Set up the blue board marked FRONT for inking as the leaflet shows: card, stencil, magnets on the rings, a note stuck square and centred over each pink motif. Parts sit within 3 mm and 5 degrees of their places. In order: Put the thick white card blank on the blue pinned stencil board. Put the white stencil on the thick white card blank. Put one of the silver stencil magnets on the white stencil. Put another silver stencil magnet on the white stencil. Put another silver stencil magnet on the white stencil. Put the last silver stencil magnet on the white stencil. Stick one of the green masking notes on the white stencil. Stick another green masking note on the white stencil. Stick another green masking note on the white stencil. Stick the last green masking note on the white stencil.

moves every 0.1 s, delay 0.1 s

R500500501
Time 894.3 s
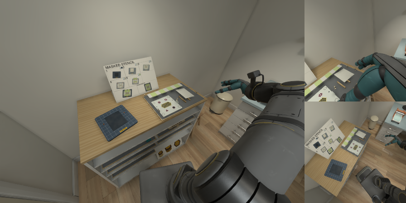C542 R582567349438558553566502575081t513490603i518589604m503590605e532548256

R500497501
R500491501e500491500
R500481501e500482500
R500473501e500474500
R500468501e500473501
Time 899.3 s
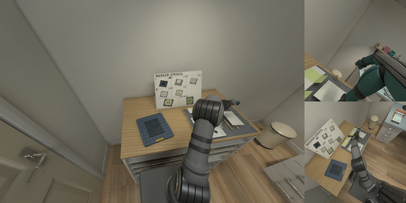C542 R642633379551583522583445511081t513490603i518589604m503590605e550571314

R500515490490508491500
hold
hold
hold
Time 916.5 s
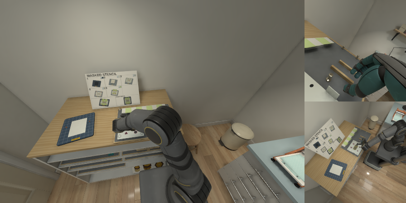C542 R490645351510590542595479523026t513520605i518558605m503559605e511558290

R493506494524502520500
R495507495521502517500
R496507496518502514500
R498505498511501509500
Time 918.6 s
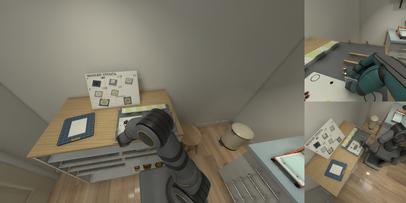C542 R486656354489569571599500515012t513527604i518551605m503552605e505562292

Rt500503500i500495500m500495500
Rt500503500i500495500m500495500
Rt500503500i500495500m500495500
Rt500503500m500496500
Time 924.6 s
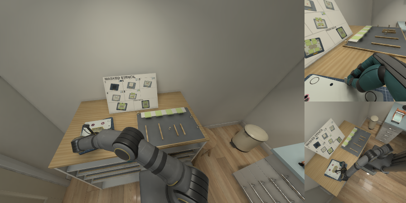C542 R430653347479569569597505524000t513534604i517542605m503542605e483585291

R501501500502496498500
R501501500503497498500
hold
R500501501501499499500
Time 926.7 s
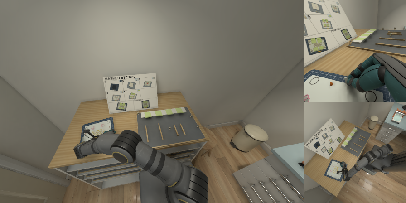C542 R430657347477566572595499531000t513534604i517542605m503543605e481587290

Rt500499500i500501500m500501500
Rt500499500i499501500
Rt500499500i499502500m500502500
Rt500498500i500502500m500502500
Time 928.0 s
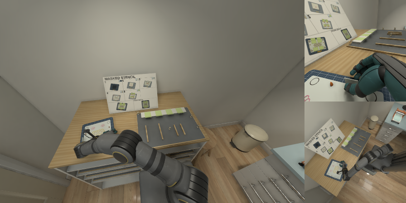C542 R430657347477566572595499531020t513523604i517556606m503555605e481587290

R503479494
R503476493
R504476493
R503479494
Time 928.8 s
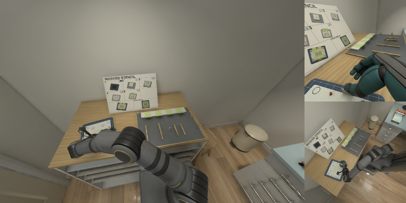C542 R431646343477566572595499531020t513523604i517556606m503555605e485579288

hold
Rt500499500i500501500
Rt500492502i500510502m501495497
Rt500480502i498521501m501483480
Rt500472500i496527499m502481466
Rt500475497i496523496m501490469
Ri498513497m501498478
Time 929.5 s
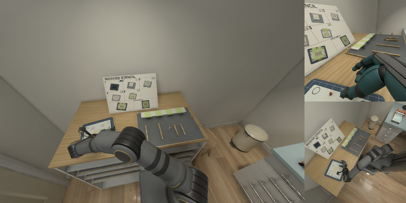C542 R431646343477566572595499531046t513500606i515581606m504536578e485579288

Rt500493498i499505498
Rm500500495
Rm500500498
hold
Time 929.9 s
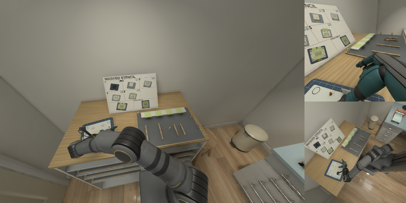C542 R431646343477566572595499531059t513490603i513587605m505537563e485579288

R506495503500503500500t500509501i500495500
R518486507500510500500t500515501i500490500
R535477512501518500500t500515501i500489500e509488502
R552474516501523500500t500512500
R565476518500524500500t500512500i500492500
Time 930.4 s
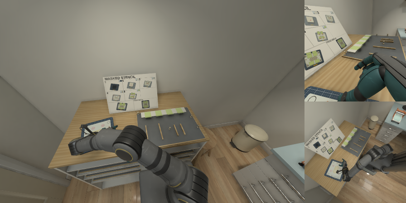C542 R436643345484566574597499522041t513503605i513576606m505537563e486577289

R573481519500523500500t500513500i500488500
R577487518500521500500i500488500
R578491517500520500500t500502500i500495500
R579495516500518500500t500502500i500496500
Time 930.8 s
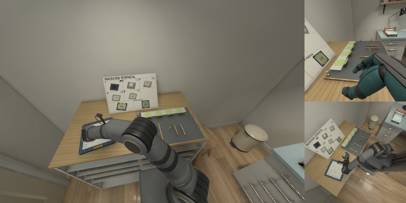C542 R463635352506565576600499493020t513517605i513563606m505537563e498566291

R579497515500517500500t500501499i500496499
R580499514500516499500t501509498i501489498m500500498
R580500512500515500500t500501500i500498500m500500499
R580502511500515500500t500506499i500495499m500500499
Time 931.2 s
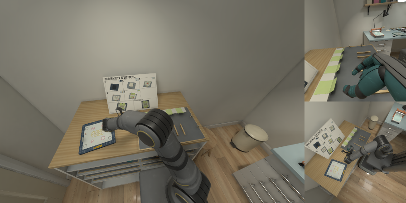C542 R487634356519565574597499476015t513520604i513558605m505537562e506561292

R580503509500514500500t499497501i499504501m500500501
R580505507500514500500
R580506505500514500500
R580508502500514500500
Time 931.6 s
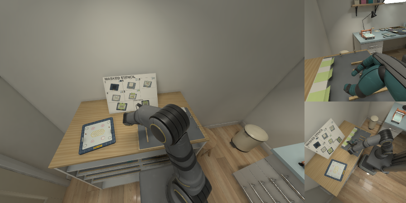C542 R514635359530565570592500460014t513520604i513558605m505536562e515557292

R579509499500514500500
R578511496500514500500
R577513492500515500500
R576516489500515500500
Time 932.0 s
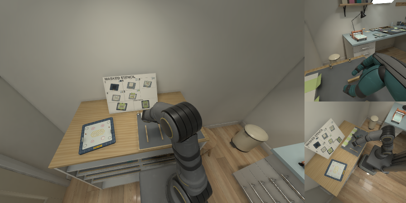C542 R545639359543565563583500444016t513519605i513559606m505537562e523555293

R573519485500516500500e508505513
R567521482500516500500
R556521481500515500500
R541517484500512500500
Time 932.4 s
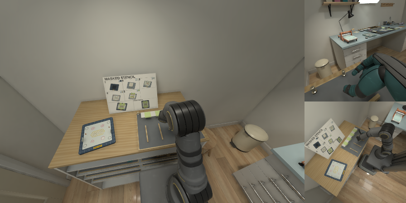C542 R567645355552565555572500431016t513519605i513559606m505537562e525556297

R523510490
R509504496500503500500
hold
hold
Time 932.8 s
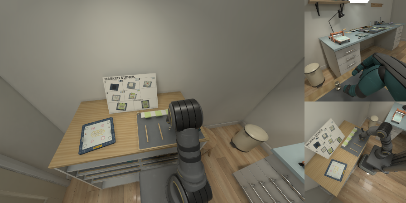C542 R578649350558565549565500424016t513519605i513559606m505537562e526558300

R500500501
R502502503t500502500i500498500
R507507507t501508498i501493498m500500499
R511512511t500503500i500498500m500500501
R514515514t500505499i500496499m500500501
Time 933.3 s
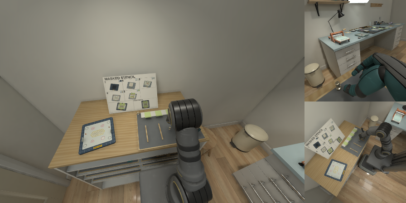C542 R579650351558565549564500423013t513521604i513557605m505537562e526559302

R514514514t501511497i501489497m500500498
R513511512t500499500i499500500m500501500
R511509509t500505499i500496499m500500499
R509506507t499494502i499506502m500500501
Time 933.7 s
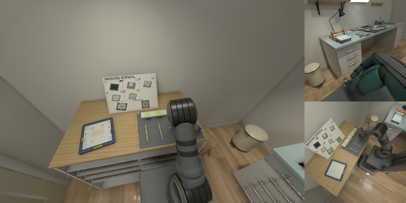C542 R583655355558565549564500423001t514529603i514549603m505537561e527563308

R506504506
R504502504
hold
hold
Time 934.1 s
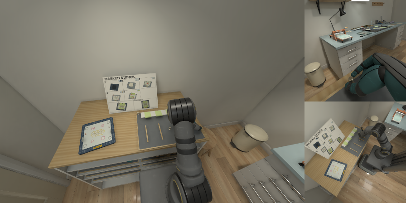C542 R586657357558565549564500423009t513524604i513554605m505537562e527565310

hold
Rt500503500i500498500
Rt500506500i500495500
hold
Rt500505500i500495500
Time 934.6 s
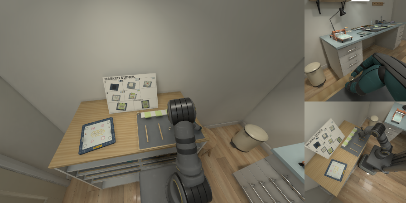C542 R586657358558565549564500424004t512528605i513551606m505537562e527565310

Rt500505500i501494500
Rt501503499i501496499
R500499500t501504498i501495498m500500498
R500493500m500500497
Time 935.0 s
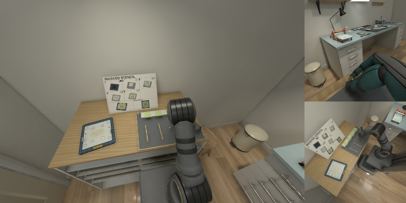C542 R586657358558565549564500424002t513529605i513550606m505537562e527565310

R499484500t500508498i501493498
R488473504500494500500m500500497
R473467509500488500500
R453467513500481500500
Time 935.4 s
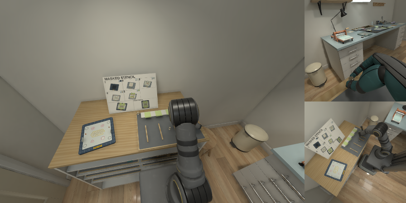C542 R582649359555565552569500427001t512530605i513550606m505537558e527560304

R438472515500477499500
R429478515501476500500
R425482514500477500500
R424484511500478500500
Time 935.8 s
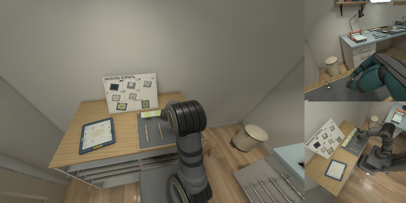C542 R562641363541564564584500446001t512530605i513550606m505537558e526555296

R423486509500479500500
R423488506500480500500
R422490505500481500500
R422492502500481500500
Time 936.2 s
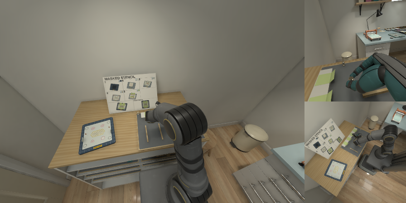C542 R535637366525564572595500468001t512530605i513550606m505537558e523553290

R422493500500482500500
R422494498500482501500
R422495498500482501500
R422496497500482501500t502506498m500500499
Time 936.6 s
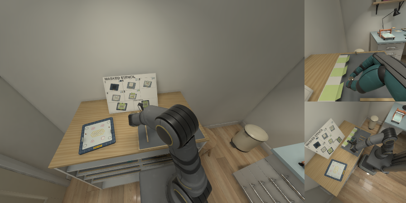C542 R507634366509565576599500489001t512530605i513550606m505537558e518554289

R422497496500482500500
R422498494500481500500
R422499494500481500500
R422500493500480501500
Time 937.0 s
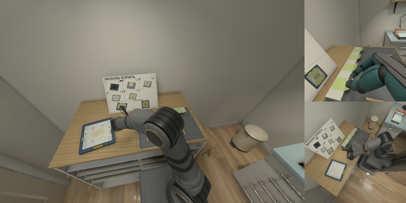C542 R480633365492565576599500510001t513529605i513549606m505537557e510558290

R423501494501480501500e473517500
R423503493501479501500
R423504493501479500500
R423505494500478500500
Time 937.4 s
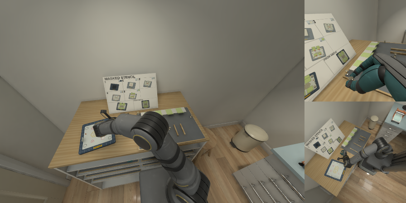C542 R452634362475564572594500533001t513529605i513549606m505537557e501563290

R423507494500478500500
R423509494500476501500
R424512494500475501500
R424515494500473501500
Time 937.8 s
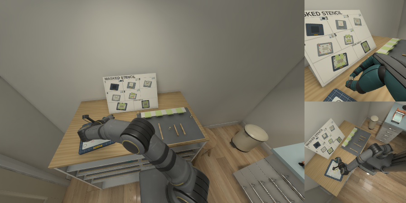C542 R425637359457565563583500556001t513529605i513549606m505537557e492572291

R425518494500472501500
R428522494501469501500
R433526494501468501500
R444527495501470501500
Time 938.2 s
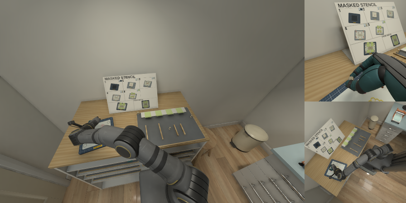C542 R398643356439565546560500580001t513529605i513549606m505537557e484585293

R457525495500474501500
R475516497500482501500
R489508499
hold
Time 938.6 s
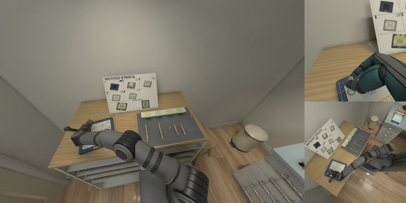C542 R384651353429565527536500593001t513529605i513549606m505537557e480595294

hold
hold
R501505501
R502510502
R502513501
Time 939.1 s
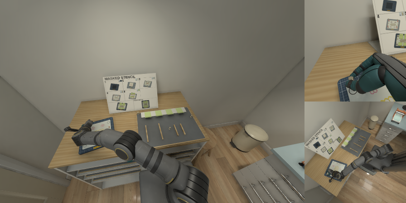C542 R383652354428564526534500594001t513529605i513549606m505537557e480597295

R501510501
Rt500506499
R501502501
hold
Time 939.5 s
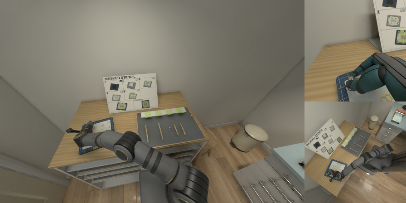C542 R383656354428564526534500594001t513529605i513549606m505537557e479598295

hold
R501499500
Rt500505499i500495499
Rt500502500i500498500
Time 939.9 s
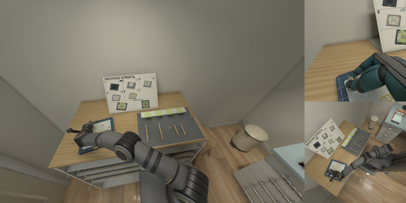C542 R383656354428564526534500594002t513529605i513549606m505537557e479598295

Rt500499500i500501500
Rt500499500
Rt500498499i500502499
Rt500498500i500503500
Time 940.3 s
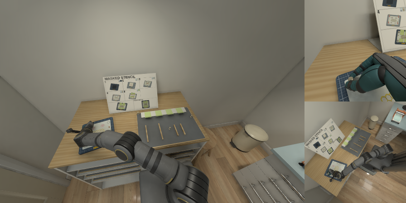C542 R383656354428564526534500594004t513527605i513551606m505537557e479598295

Rt501495500i500506500m500500501
Rt500493500i499507500m500499503
hold
Rt500497499m500499503
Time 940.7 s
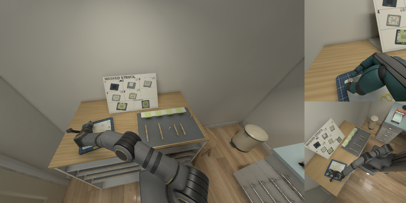C542 R383656354428564526534500594011t513523605i513556606m505537558e479598295

Ri500501500m500500502
hold
Rm500501501
Rm500501501
hold
Rm500500501
R501497500
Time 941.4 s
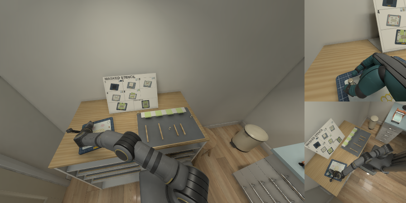C542 R383656354428564526534500594015t513520604i513559606m506537562e479598295

R503493500
R508488498
R521477493e512460495
R532469489
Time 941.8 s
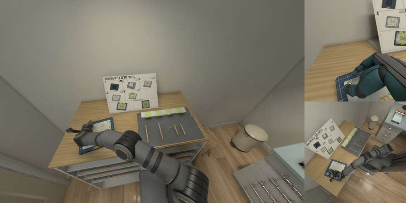C542 R385653353428564526534500594015t513520604i513559606m506536562e480596295

R530473490
hold
R506496499
hold
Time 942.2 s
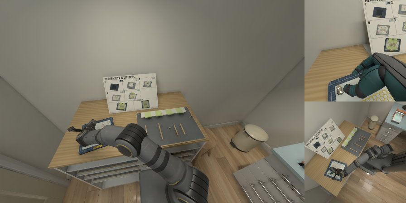C542 R393646350428564526534500594015t513520604i513559606m506536562e486581293

hold
R514493499500508500500t500499500i500501499
R529486498500516500500
R548480496500525500500i500501500
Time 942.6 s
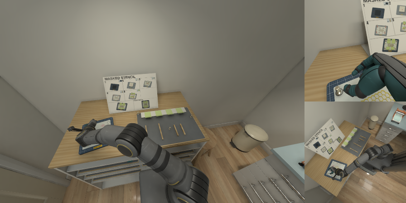C542 R395645350429564529538500592015t513520604i513559605m506536562e486581292

R561478496500530500500
R571480495500533500500
R576483495499533500500
R579488495499532499500
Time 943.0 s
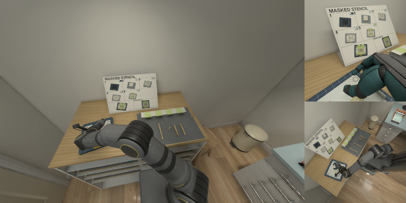C542 R419638349445564554570501571016t513519604i513560605m506536562e493569288

R580491496500530499500
R580494496500529499500
R580496497500529499500
R580498497499528499500
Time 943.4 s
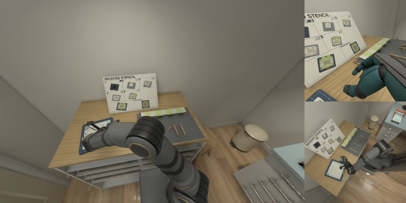C542 R443635348463564568588501547016t513519604i513560605m506536562e499563286

R580501497499528499500
R580503497500528499500
R580505497500528499500
R580508497500528500500
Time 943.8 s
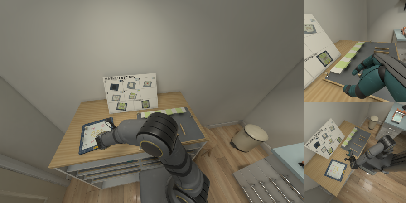C542 R474636347490564576599500513016t513519604i513560605m506536562e508557284

R580510497499528500500
R579514497499529500500
R578516497499530499500e508498505
R576520497500531499500
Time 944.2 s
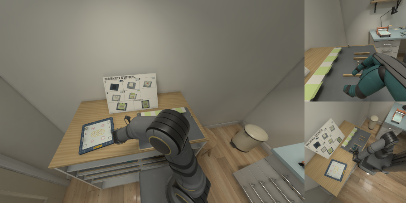C542 R498639346511564576599501485016t513519604i513560605m506536562e512555285

R573522497500531500500
R563523497500529500500
R549521497500524500500
R529514498500516500500
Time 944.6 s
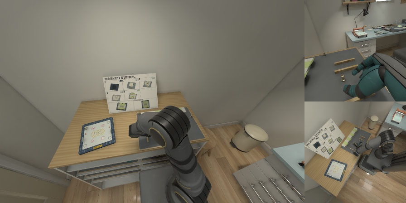C542 R522647345537564567587501451016t513519604i513560605m506536562e513556289

R514507499
hold
hold
hold
R504504506t500502500i500497500
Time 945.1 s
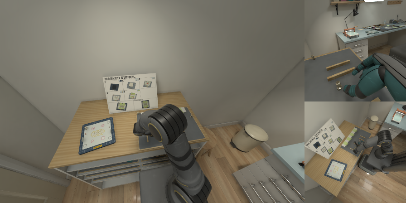C542 R528649344544564563582501443016t513519604i513560605m506536562e513558293

R508509510t500504499i500495499m500500499
R511514515t500502500i500498500m499500500
R511515515i500498500
R510512514t500503500i500496500m500500499
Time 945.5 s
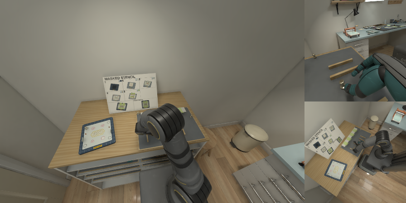C542 R530653348544564563582500443012t513522604i513557605m505536562e512559295

R509509512t500502500i500498500m500500501
R508506510t500503500i500496499m501500500
R506505508t500500501i500501500m500500501
R504503505
